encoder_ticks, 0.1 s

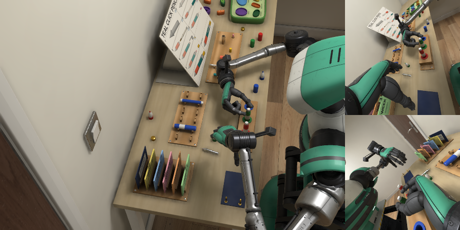R joints 46 64 -43 108 150 -78 -3, 352 -126 98, -86 50 -10, 51 86 -4, 16, tips 15 25 124, 15 69 126, 7 43 71, -10 41 64, -21 39 58. L joints 91 65 -56 139 92 -72 14, 389 86 137, 0 0 -100, -49 87 0, 96, tips 15 12 123, 21 -106 124, 4 -106 125, -13 -107 122, -28 -104 102. Torso joints 128. Base. Camera 352 859 1298, 18 -60 -78, -98 -21 -6
2569,2779,1562,3276,3757,1157,2012,16,15,25,124,15,69,126,7,43,71,-10,41,64,-21,39,58,3083,2784,1408,3629,3098,1232,2203,96,15,12,123,21,-106,124,4,-106,125,-13,-107,122,-28,-104,102,128,0,0,2048

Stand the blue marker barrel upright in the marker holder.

2580,2795,1568,3293,3764,1170,2037,22,15,21,124,15,72,125,6,43,72,-10,41,65,-21,39,59,3083,2784,1408,3629,3098,1232,2203,96,15,12,123,21,-106,124,4,-106,125,-13,-107,122,-28,-104,102,128,0,0,2048
